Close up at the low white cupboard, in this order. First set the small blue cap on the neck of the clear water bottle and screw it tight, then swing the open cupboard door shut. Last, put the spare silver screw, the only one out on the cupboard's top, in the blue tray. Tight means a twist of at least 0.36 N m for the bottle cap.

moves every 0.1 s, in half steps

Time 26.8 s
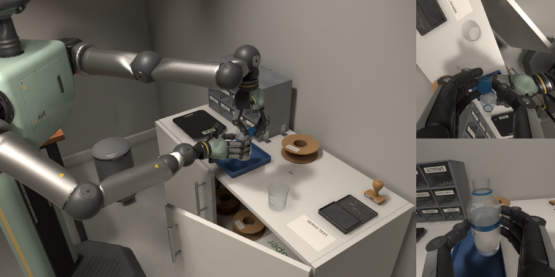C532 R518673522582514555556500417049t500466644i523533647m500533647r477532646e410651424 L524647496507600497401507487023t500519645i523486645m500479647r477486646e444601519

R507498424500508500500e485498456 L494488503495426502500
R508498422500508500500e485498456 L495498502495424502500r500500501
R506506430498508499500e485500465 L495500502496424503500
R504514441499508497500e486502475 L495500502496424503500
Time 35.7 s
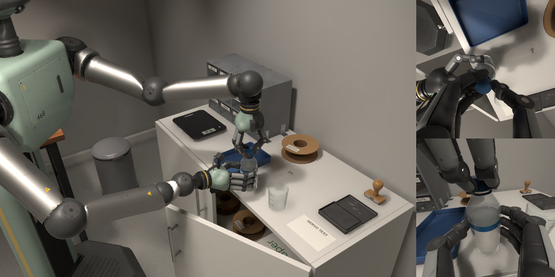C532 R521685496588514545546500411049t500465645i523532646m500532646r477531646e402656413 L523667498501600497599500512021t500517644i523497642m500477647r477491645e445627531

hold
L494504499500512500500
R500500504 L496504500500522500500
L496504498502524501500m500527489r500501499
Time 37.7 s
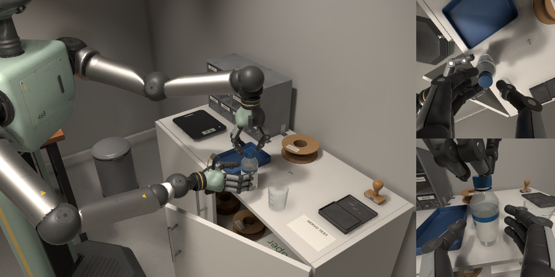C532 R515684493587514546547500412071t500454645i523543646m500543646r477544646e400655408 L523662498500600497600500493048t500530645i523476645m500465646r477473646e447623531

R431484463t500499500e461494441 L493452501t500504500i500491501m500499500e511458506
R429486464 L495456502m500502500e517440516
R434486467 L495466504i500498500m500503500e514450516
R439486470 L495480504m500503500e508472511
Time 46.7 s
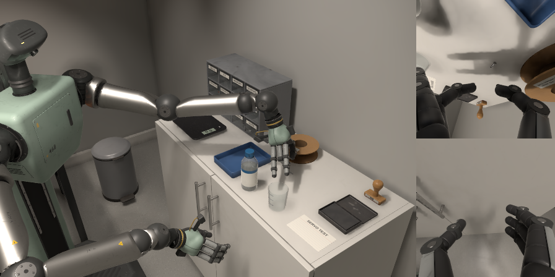C532 R492732461570558541553495415073t500454645i523545647m500544646r477545646e385671381 L560691512537589473546508589030t500525629i523397629m500477631r477397629e451650546

L497506501500498500500
L497512501
L499524502499498497500
L502536501497498496500
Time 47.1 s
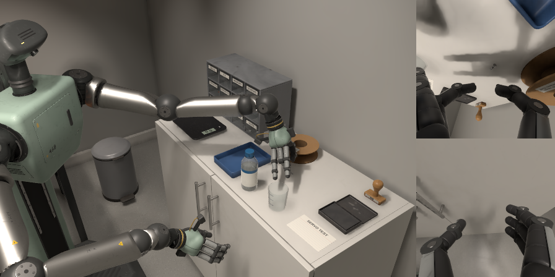C532 R492732461570558541553495415073t500454645i523545647m500544646r477545646e385671381 L561694512538589474544508589030t500525629i523397629m500477631r477397629e451651546

L504538502497498496500
L501534503497498496500
L497528501
L497520501
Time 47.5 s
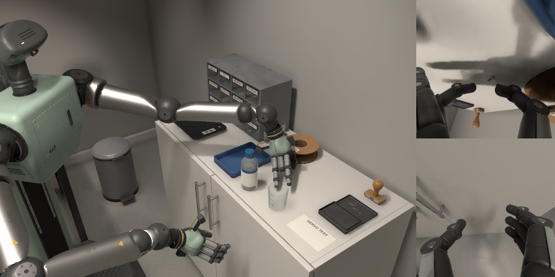C532 R492732461570558541553495415073t500454645i523545647m500544646r477545646e385671381 L562702512540588473543508590030t500525629i523397629m500477631r477397629e451652546

L496514503
L494512503500498500500
L492510502
hold
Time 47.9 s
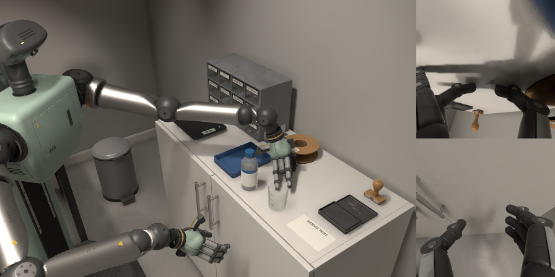C532 R492732461570558541553495415073t500454645i523545647m500544646r477545646e385671381 L563704512540587473543508590030t500524628i523397629m500477631r477397629e451652546

L491510500t500501501
hold
L491510500t500501502i500499499
hold
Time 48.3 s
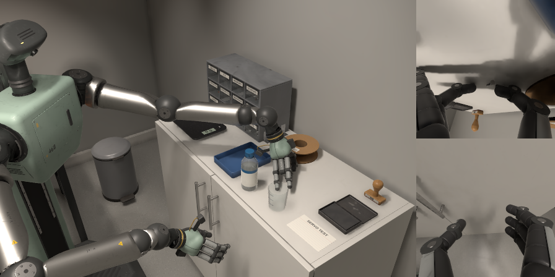C532 R492732461570558541553495415073t500454645i523545647m500544646r477545646e385671381 L563704512541587473543508590030t500524628i523397629m500477631r477397629e451651546

Li500499499
L490506502t500502503i500501501
L487504502t500500502i500501501m500502500
Lt500496501m500505500
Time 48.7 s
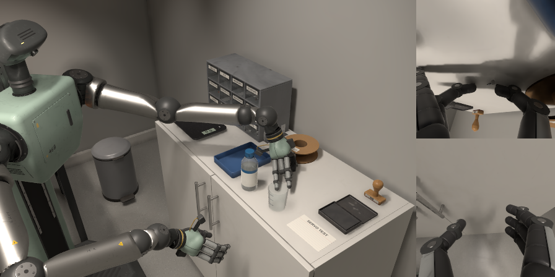C532 R492732461570558541553495415073t500454645i523545647m500544646r477545646e385671381 L562704512541587473543507590029t500524629i523397629m500478631r477397629e451653546

Lm500505500
Lt500496500m500505500
Lt500497500m500505500
Lm500505500
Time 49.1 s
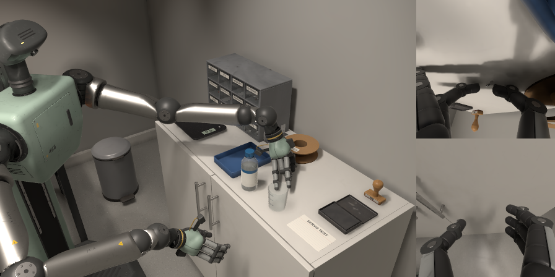C532 R492732461570558541553495415073t500454645i523545647m500544646r477545646e385671381 L562704512540587473543508590019t500520628i523397629m500484631r477397629e451654546

Lt500497501m500505500
Lt500497501m500505500
Lt500496501m500505500
Lt500496500m500505500
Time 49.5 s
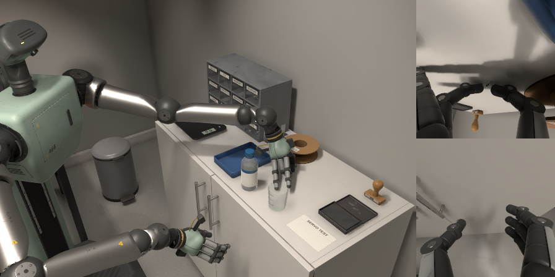C532 R492732461570558541553495415073t500454645i523545647m500544646r477545646e385671381 L562704512540587473543508590011t500518629i523397629m500489631r477397629e451654547

Lt500496500m500505500
Lt500496500m500505500
Lt500496501m500504500
Lt500496501
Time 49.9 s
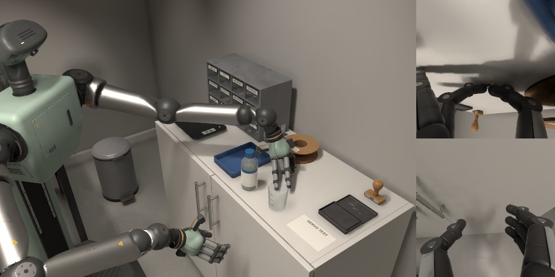C532 R492732461570558541553495415073t500454645i523545647m500544646r477545646e385671381 L562704512540588473543508590000t500513628i523397629m500495631r477397629e451654547

Lt500496501
Lt500496501
Lt500496500
Lt500500499m500503498
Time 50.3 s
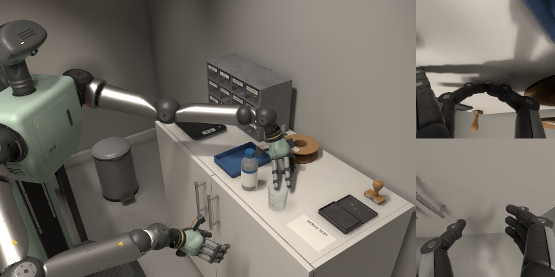C532 R492732461570558541553495415073t500454645i523545647m500544646r477545646e385671381 L562704512540588473543508590000t500510629i523397629m500494632r477397629e451654547

Lt500499498i500503502m500506496r500503502
L493502501t500498498i500506505m500507496r500506505
L493494501t500498499i500506505r500506505
L493486501i500506505m500506497r500506505
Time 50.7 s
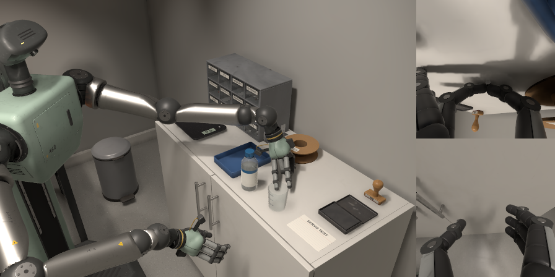C532 R492732461570558541553495415073t500454645i523545647m500544646r477545646e385671381 L562703512540588473543508590000t500511628i523401632m500495631r477403634e451654546

L495480502i500506505r500506505
L495480502t500498499i500506505m500504497r500506504
L496478500i500506504m500504498r500502501
L496478500i500502501r500499499
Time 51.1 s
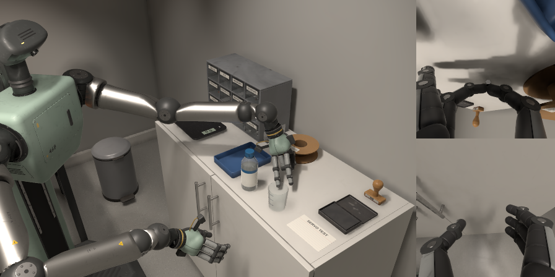C532 R492732461570558541553495416073t500454645i523545647m500544646r477545646e385671381 L562700512540588473543508590000t500511628i523407637m500496631r477409638e451653546

L495478502r500501500
L495478502i500501501
L495478502i500502501
L495478502
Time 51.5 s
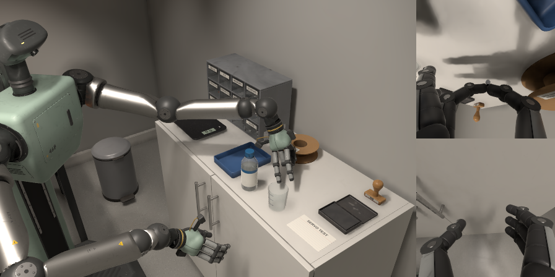C532 R492732461570558541553495415073t500454645i523545647m500544646r477545646e385671381 L562695512540588473543508590000t500511628i523410638m500496631r477410638e451652546

L493486501r500499500
hold
hold
Li500499500
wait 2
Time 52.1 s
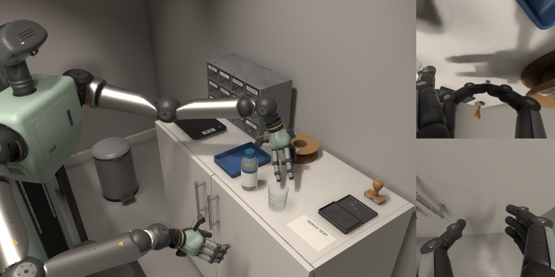C532 R492732461570558541553495415073t500454645i523545647m500544646r477545646e385671381 L562694512540588473543508590000t500511628i523409638m500496631r477409638e451652546

L490496506498492504500r500500499
L482494513496480507500i500500499
L468494521494464511500i500499499
L457492529490450515500i500500499
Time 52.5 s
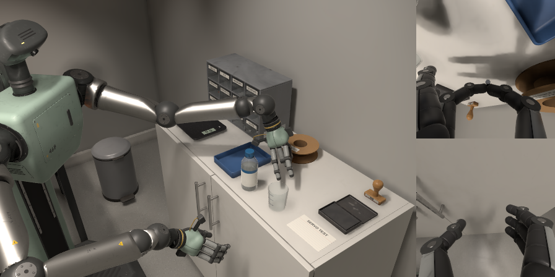C532 R492732461570558541553495415073t500454645i523545647m500544646r477545646e385671381 L558694515539589477528512595000t500511628i523409638m500496631r477409638e449659545

L450490534489440517500
L449490536489434517500i500501501r500500501
L452492535489432517500i500501501m500505497r500501501
L453492536488432514500t500497499i500503502r500503502
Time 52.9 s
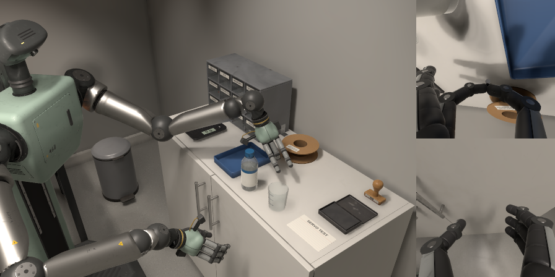C532 R492732461570558541553495415073t500454645i523545647m500544646r477545646e385671381 L548692523537592487479522595000t500511628i523409638m500496631r477409638e443672544

L455492537488430510500i500504503r500505503
L459494535489432508500i500505503m500506496r500505503
L459494535489430508500i500505503r500505503
L459496535488430505500r500504502
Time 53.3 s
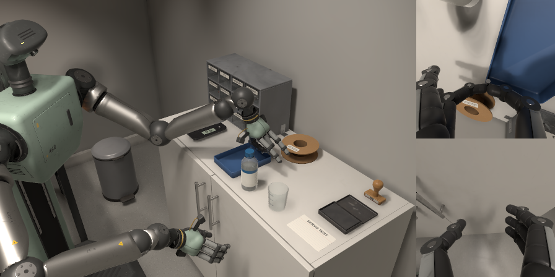C532 R492732461570558541553495416073t500454645i523545647m500544646r477545646e385671381 L539691530535593497433528569000t500511629i523415641m500496631r477414641e440679549

L462500532487436502500i500503501
L470510527490446502500i500502501r500502501
L479528518495464502500
L489544508497484501500
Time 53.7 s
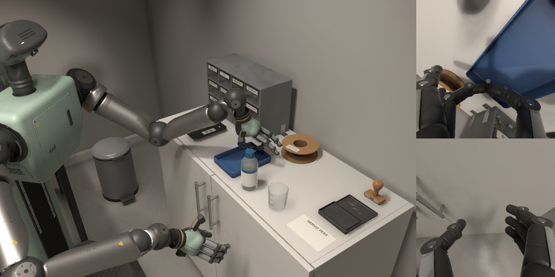C532 R492732461570558541553495415073t500454645i523545647m500544646r477545646e385671381 L532694536534594504411531535000t500511629i523417643m500496631r477417643e438684555

L495544502m500505497
L497532501t500498499i500497499m500504498r500497499
L497520501i500495497r500495497
L499510502i500495497r500495497
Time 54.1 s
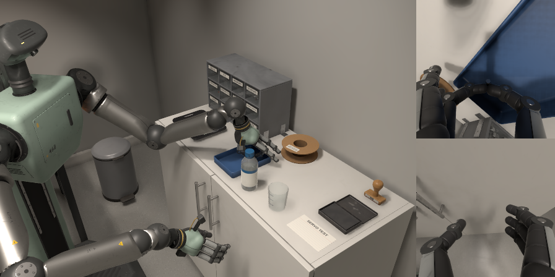C532 R492732461570558541553495415073t500454645i523545647m500544646r477545646e385671381 L532701536534594504411531533000t500511629i523415642m500496631r477416642e435688556

Li500496497r500496497
Li500497498r500497498
L498498499r500497499
Li500498499r500498499
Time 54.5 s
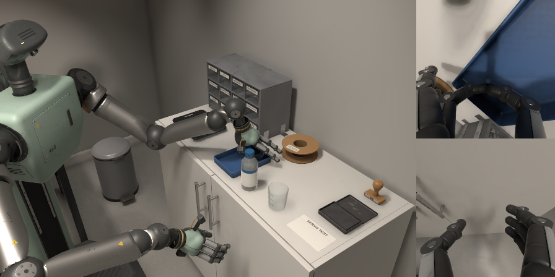C532 R492732461570558541553495415073t500454645i523545647m500544646r477545646e385671381 L532702536534594504411531533000t500511629i523411639m500496631r477410639e435688555

hold
hold
L500498500
hold
L500498500
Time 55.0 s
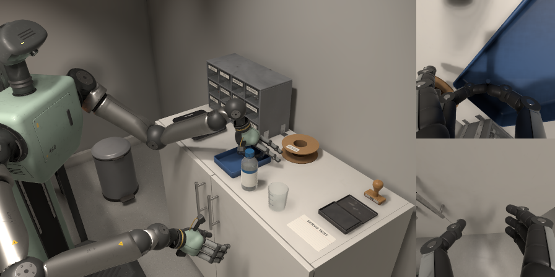C532 R492732461570558541553495415073t500454645i523545647m500544646r477545646e385671381 L532702536534594504411531533000t500511629i523409638m500496631r477410638e435688555

hold
hold
L496498500i500497498m500502498r500496498
L493496501t500499500i500493495m500499499r500492495
Lt500502500i500491493m500496499r500492494
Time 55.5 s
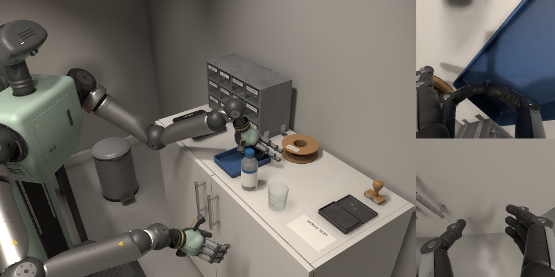C532 R492732461570558541553495415073t500454645i523545647m500544646r477545646e385671381 L532702536534594504411531533000t500511629i523405635m500495631r477403634e435688555

L495496502t500505500i500492494m500493499
L494496499t500509500i500495496m500491500r500496497
L494496499t500506500i500497498
L496492500t500503500i500499499r500496496
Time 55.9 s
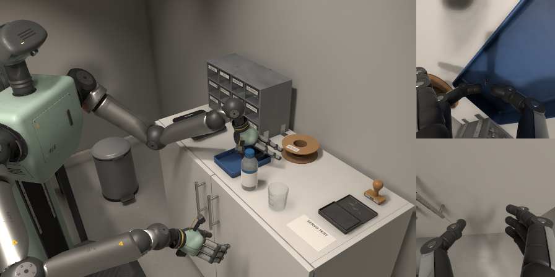C532 R492732461570558541553495415073t500454645i523545647m500544646r477545646e385671381 L531701536534594504411531533013t500517629i523399630m500487631r477400632e434688556

L496484503t500499500
L495472502t500499500
L495462502
L497452501
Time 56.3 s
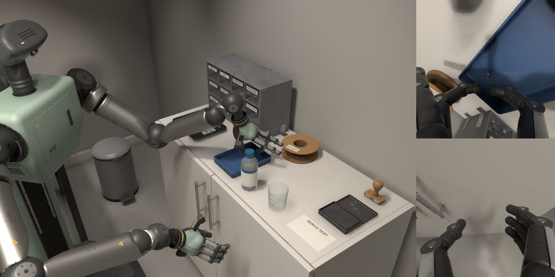C532 R492732461570558541553495415073t500454645i523545647m500544646r477545646e385671381 L530696536534594504411531533014t500517629i523398629m500485631r477398629e436687556

L499444502
L507434504
L512428507
L516426508500498500500
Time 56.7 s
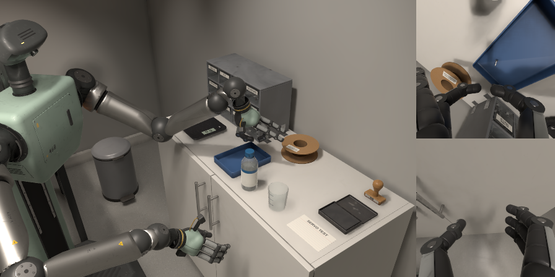C532 R492732461570558541553495415073t500454645i523545647m500544646r477545646e385671381 L532683537534594504411531533014t500517629i523398629m500485631r477398629e441679555

L518432509
L514448508
L506468506
L503484504
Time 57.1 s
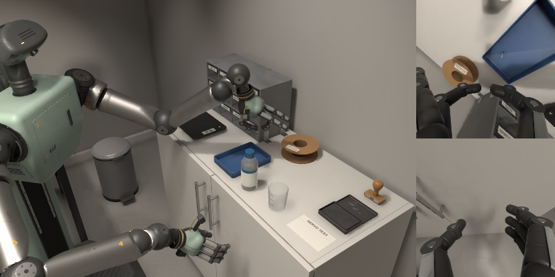C532 R492732461570558541553495415073t500454645i523545647m500544646r477545646e385671381 L535671538534594504411531532014t500517629i523397629m500485631r477398629e446670555

hold
hold
hold
L497498501
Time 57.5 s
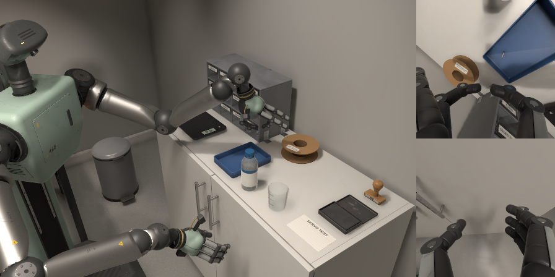C532 R492732461570558541553495415073t500454645i523545647m500544646r477545646e385671381 L535671538534594504411531532014t500517629i523397629m500485631r477398629e446670555

hold
hold
hold
hold
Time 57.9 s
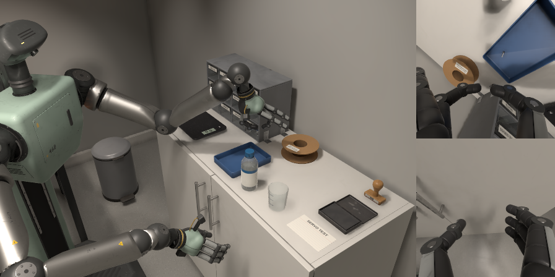C532 R492732461570558541553495415073t500454645i523545647m500544646r477545646e385671381 L535671538534594504411531532014t500517629i523397629m500485631r477398629e446670555

done
